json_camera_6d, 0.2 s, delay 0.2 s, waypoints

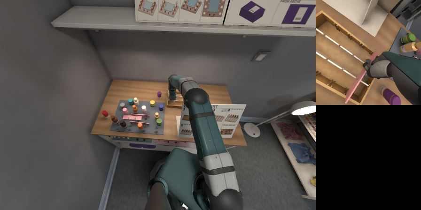R 138 -81 972, 13 -5 99, -17 98 8, 0, tips 40 73 97, 20 42 117, 6 40 64. Base. Head 35 58. Camera 850, 0 -53 -85
{"arm": {"position": [0.138, -0.081, 0.972], "rotation": [0.977, 0.178, -0.120, -0.169, 0.983, 0.077], "gripper": 0.000, "thumb": [0.040, 0.073, 0.097], "index": [0.020, 0.042, 0.117], "middle": [0.006, 0.040, 0.064]}, "base": [0.000, 0.000, 0.000], "head": [0.615, 1.014]}

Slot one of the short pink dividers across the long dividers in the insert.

{"arm": {"position": [0.138, -0.082, 0.977], "rotation": [0.976, 0.176, -0.126, -0.168, 0.983, 0.072], "gripper": 0.000, "thumb": [0.036, 0.071, 0.099], "index": [0.020, 0.043, 0.117], "middle": [0.006, 0.040, 0.064]}, "base": [0.000, 0.000, 0.000], "head": [0.615, 1.014]}
